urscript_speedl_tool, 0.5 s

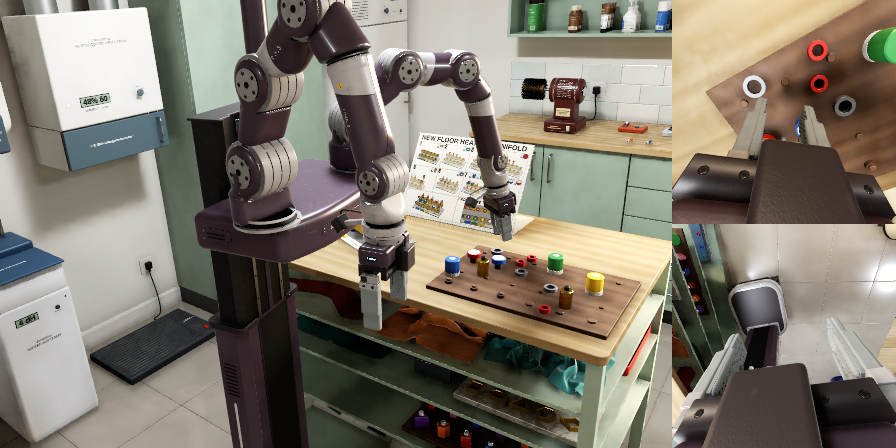R 54 490 855, 0 100 0, -48 0 -88, 94. L 432 663 1534, 18 98 5, 23 1 -97, 39. Base. Camera 759, -2 37 93, 100 6 0

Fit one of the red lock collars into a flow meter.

speedl(in_tool([0.001, 0.000, 0.000, 0.00, 0.00, 0.00]), a=5) # right
rq_move(0) # right
speedl(in_tool([0.037, 0.081, 0.060, 0.00, 0.03, -0.01]), a=5) # left
rq_move(150) # left
set_base([0.000, 0.000, 0.000])
